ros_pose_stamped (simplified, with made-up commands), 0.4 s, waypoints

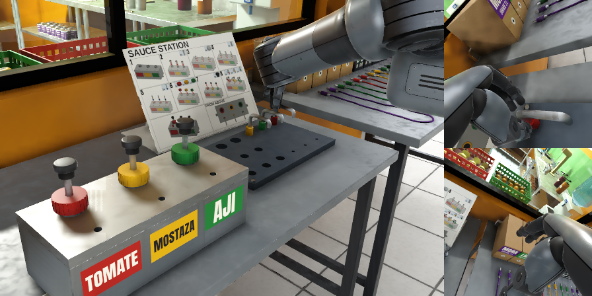R 432 -396 466, -1 0 -100, 90 -43 -1, 96, tips 17 -13 122, 29 106 123, 6 107 125, -18 107 121. L 545 -264 69, -1 0 -100, -46 89 0, 29, tips 17 -23 124, 26 -69 125, 6 -69 125, -13 -40 66. Base. Camera -67 908 543, 51 -74 -43, -82 -58 3
right_pose: {position: {x: 0.4320, y: -0.3961, z: 0.4657}, orientation: {x: -0.845, y: -0.535, z: 0.002, w: 0.003}}
right_gripper: {position: 0.0960}
right_thumb: {thumb_x: 0.0169, thumb_y: -0.0127, thumb_z: 0.1219}
right_index: {index_x: 0.0291, index_y: 0.1060, index_z: 0.1235}
right_middle: {middle_x: 0.0056, middle_y: 0.1070, middle_z: 0.1246}
right_ring: {ring_x: -0.0180, ring_y: 0.1068, ring_z: 0.1211}
left_pose: {position: {x: 0.5446, y: -0.2640, z: 0.0690}, orientation: {x: 0.238, y: -0.971, z: -0.001, w: 0.004}}
left_gripper: {position: 0.0292}
left_thumb: {thumb_x: 0.0170, thumb_y: -0.0234, thumb_z: 0.1238}
left_index: {index_x: 0.0255, index_y: -0.0689, index_z: 0.1249}
left_middle: {middle_x: 0.0056, middle_y: -0.0693, middle_z: 0.1251}
left_ring: {ring_x: -0.0131, ring_y: -0.0399, ring_z: 0.0663}
base: {forward: 0.0000, left: 0.0000, turn_left: 0.000}

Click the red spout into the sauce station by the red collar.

right_pose: {position: {x: 0.4319, y: -0.3963, z: 0.4658}, orientation: {x: -0.845, y: -0.535, z: 0.002, w: 0.003}}
left_pose: {position: {x: 0.5452, y: -0.2633, z: 0.0350}, orientation: {x: 0.238, y: -0.971, z: 0.000, w: 0.004}}
left_gripper: {position: 0.0275}
left_thumb: {thumb_x: 0.0170, thumb_y: -0.0245, thumb_z: 0.1237}
left_index: {index_x: 0.0250, index_y: -0.0684, index_z: 0.1249}
left_middle: {middle_x: 0.0056, middle_y: -0.0689, middle_z: 0.1247}
left_ring: {ring_x: -0.0132, ring_y: -0.0400, ring_z: 0.0660}
